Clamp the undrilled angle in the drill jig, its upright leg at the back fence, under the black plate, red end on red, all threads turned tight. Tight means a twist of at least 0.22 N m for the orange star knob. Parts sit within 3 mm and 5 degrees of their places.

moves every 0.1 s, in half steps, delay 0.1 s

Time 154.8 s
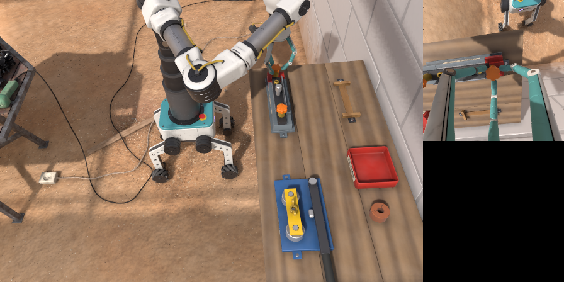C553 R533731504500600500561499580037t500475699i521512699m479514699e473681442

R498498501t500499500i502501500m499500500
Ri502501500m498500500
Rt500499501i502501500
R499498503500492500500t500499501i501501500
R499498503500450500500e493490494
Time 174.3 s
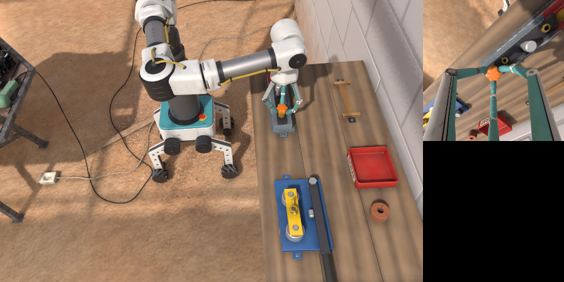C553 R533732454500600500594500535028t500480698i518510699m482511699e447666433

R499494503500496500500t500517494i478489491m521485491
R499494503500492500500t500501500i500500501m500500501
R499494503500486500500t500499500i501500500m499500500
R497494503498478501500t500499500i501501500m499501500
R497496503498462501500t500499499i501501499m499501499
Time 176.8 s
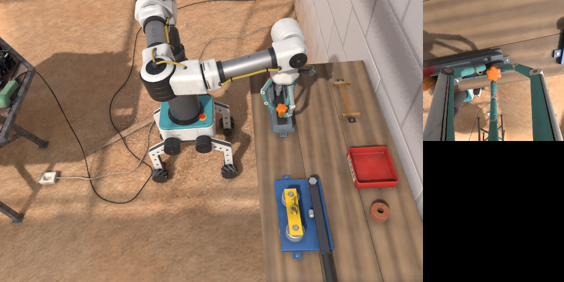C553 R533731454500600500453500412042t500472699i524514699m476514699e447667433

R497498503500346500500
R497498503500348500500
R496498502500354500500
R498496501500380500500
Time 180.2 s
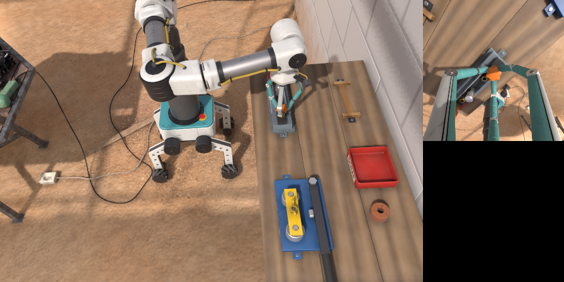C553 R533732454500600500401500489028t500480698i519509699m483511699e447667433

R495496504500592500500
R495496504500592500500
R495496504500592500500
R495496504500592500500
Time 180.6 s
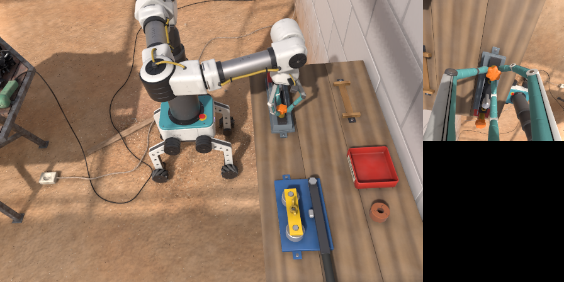C553 R533732454500600500408500540028t500480698i519509699m483511699e447667433

R495496504500592500500i454481477m540473478
R495496504500592500500e502496499
R495496502500592500500i453483477m538471478
R495496502500590500500
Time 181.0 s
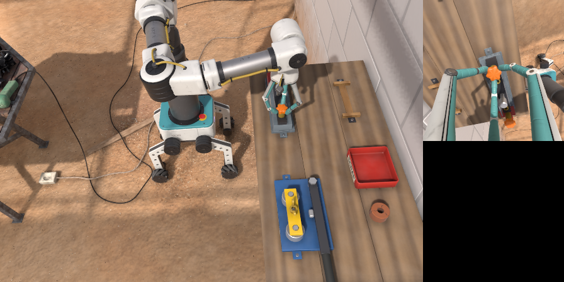C553 R533732454500600500440500580028t500480698i520508699m484512699e447667433

R495496502500574500500
R495496502500556500500i451486477m536469478
R495496504500540500500m534467478
R497496503500494500500i449489477m533465479
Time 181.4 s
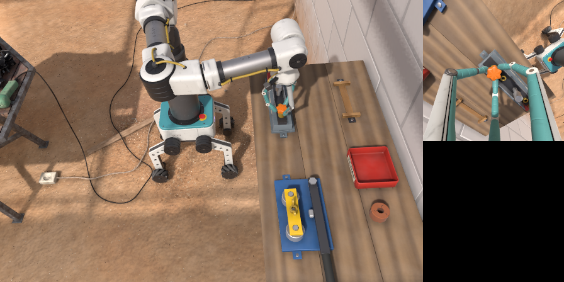C553 R534732454500600500476500597028t500481698i521506699m487514699e447666433

hold
Rt501532487i448490477m532464479
hold
hold
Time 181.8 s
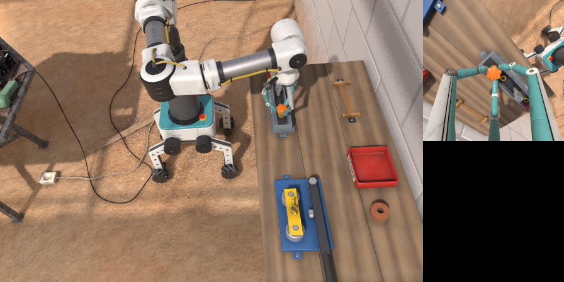C553 R534732454500600500471500596028t500481698i520507699m485513699e447667433

R497494503t501524491i463485484m529477485
R497492503t500508497i486497496m509490496
R498482505t500499500i500501500m499500500
R498470510499498498500t500499500i501502500m499501500
R498452525499482498500t500499500i501502500m499501500
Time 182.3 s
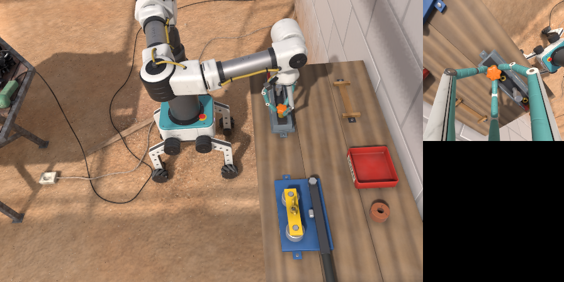C553 R533731454500600500470500595032t500478698i522508699m483513699e447667433

R498444543500460500500t500499500i501501500m498501500
R498452563500430500500t500496500i504503500m493503500
R498464573498406501500t500493501i505505500m491503500
R499478580498388501500t500493501i504505500m492502500
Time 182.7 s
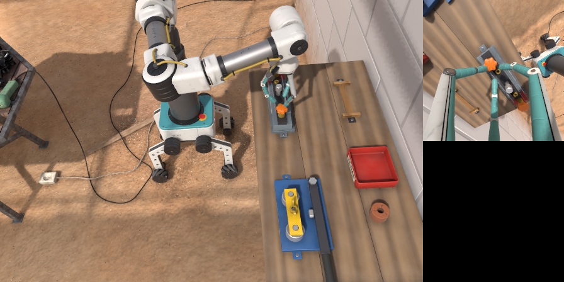C553 R533724460501600500453500588036t500476698i523510699m481515699e449668434

R499486580498380501500i502504500
R497492576500378500500m498499500
R498496573500376500500
R497496570500376500500
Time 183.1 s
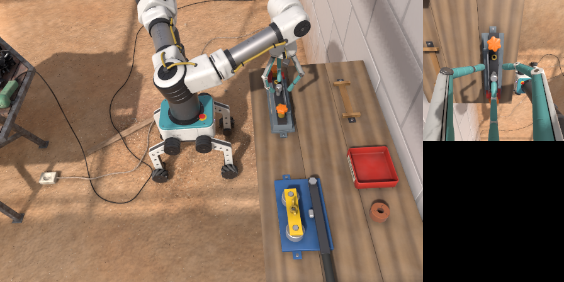C553 R533721472501600500409501541049t500469699i527515699m473516699e456672435

R499498571500376500500t500499500
R499498569500376500500
R499498571498376501500e536510512
R498500573498376501500e536502512
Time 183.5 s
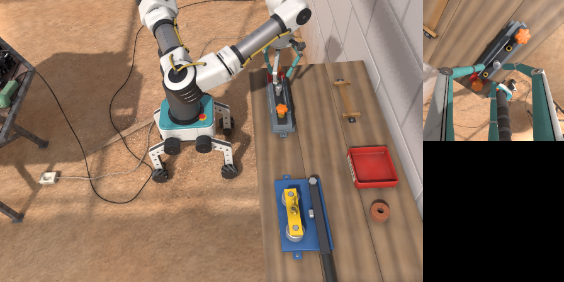C553 R533721485501600500407501463050t500469699i527515699m473516699e464677438

R497504576498376501500e540500515
R498512573501384502500e534498513
R497522570501394502500e530504513
R499534555500412500500
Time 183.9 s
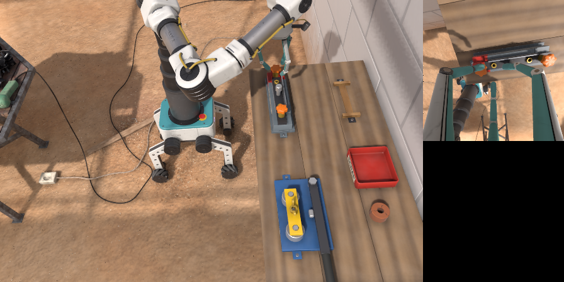C553 R533723497500600499452499412050t500468699i527515699m473516699e471677441

R498542543502428499500t500502500i498499500m502499500
R498540525502454499500t500504499i495497499m505497499
R497530512t500514497i482490495m518490495
R498518505t500501500i498499500m502499500
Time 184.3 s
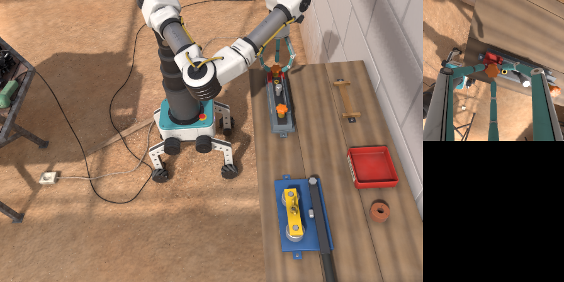C553 R533729503500600500487500401046t500470699i525514699m475515699e473679442

Rt500510498i488493497m512493497
Rt500494502i506504502m494503502
Ri506505502m494503502
Rt500493502i508506502m492504502
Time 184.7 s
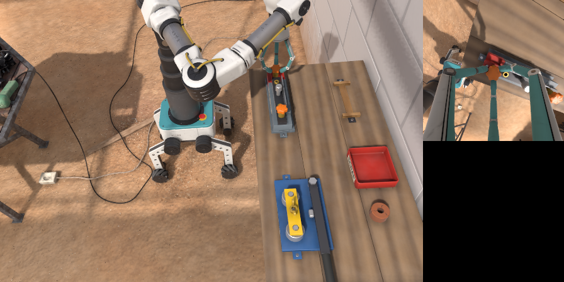C553 R533731503500600500490500400036t500475699i521511698m479512699e472680442

Rt500498501i503502501m497502501
Rt500506500i494496500m506497500
R496498502t500512500i489493500m511494500
R496498502500502500500t500511500i489493500m511494500
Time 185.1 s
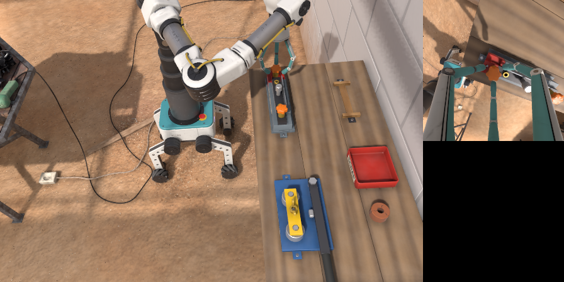C553 R533731503500600500490500401045t500472700i525515700m475515700e472680442

Rt500509497i490494496m511494496
R496498502498506501500t500520491i474485488m526484488
R498500501498508501500t500531486i460478479m539477479
R498496501500522500500t500532486i459478479m539476479
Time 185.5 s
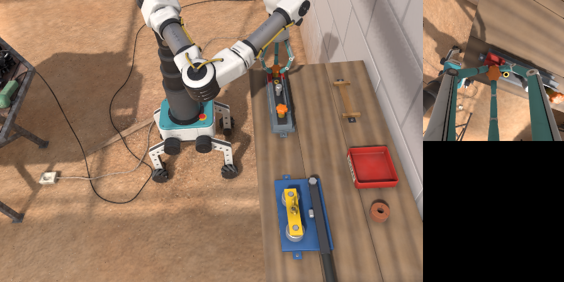C553 R533731503500600500489500401030t500479699i519510699m482511699e472680442

R498496501499540498500t500533487i458478478m539475479
R498496501499572498500i457478478
R498496501500608500500t500533487
R498496501500636500500
